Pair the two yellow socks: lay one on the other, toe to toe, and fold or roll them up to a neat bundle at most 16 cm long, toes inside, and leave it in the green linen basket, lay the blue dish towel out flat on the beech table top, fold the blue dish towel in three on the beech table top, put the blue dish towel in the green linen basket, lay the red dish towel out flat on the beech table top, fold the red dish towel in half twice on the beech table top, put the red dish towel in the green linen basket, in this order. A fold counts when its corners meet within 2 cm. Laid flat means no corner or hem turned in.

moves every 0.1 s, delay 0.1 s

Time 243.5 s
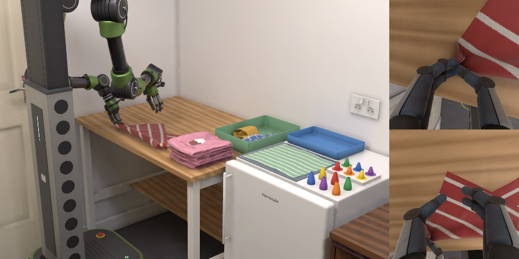C519 R447720949515598514566501425028t500477646i512522647m488522647e423658849 L394733944510591541562527427000t500505643i512497646m488497646e316656878

R503531511487478511500
R501528509490482510500
R500526504493488507500
R500523501
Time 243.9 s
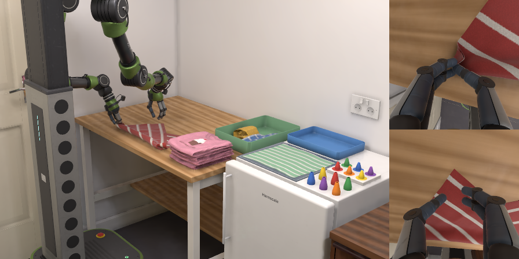C519 R447730953502600502582500443028t500477646i512522647m488522647e431647867 L394733944510591541562527427000t500505643i512497646m488497646e316656878

R500522499
R500520499
R500514499
hold
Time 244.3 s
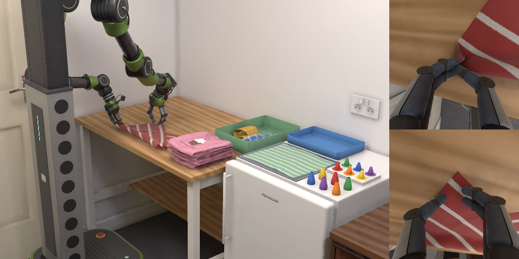C519 R447738953499600499584500445028t500477646i512522647m488522647e434642873 L394733944510591541562527427000t500505643i512497646m488497646e316656878

hold
R499502498
hold
hold
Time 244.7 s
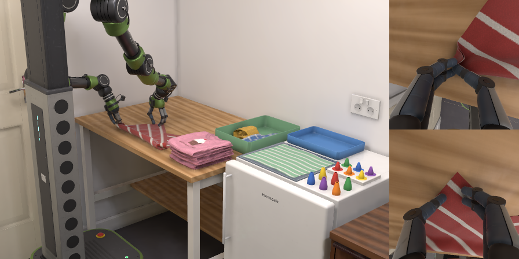C519 R448738953500600500584500445028t500477646i512522646m488522646e434641874 L394733944510591541562527427000t500505643i512497646m488497646e316656878

R499503498t500505500i500496501m500495500
R499504498
Rt500505500
Rt500506500i500496500m500495500
Ri500496500m500496500
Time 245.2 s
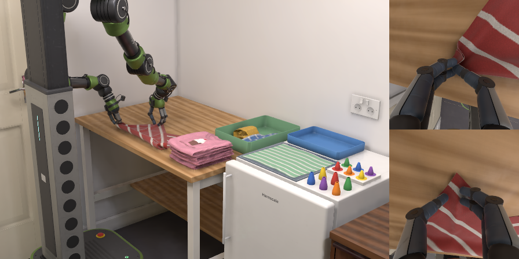C519 R448738954500600500584500445019t500481646i512518646m488517646e435641874 L394733944510591541562527427000t500505643i512497646m488497646e316656878

Rt500506499i500496500m500496500 L500499499
Rt500506500i500496501m500496501
Ri500496501m500496501
Rt500505500m500496500
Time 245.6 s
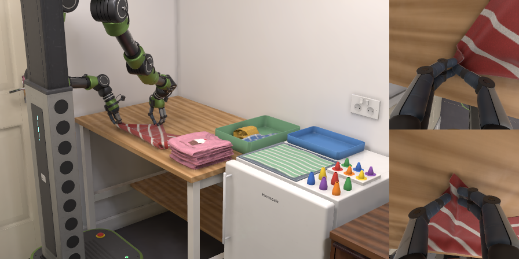C519 R448738954499600500584500445009t500487646i512513646m488512647e435641874 L394733944510591541562527427000t500505643i512497646m488497646e316656878

Rt500506500i500496500m500495500
R499505497i500495500m500495500
Rt500506499m500495500
R500505496t500506499i500496500m500495500
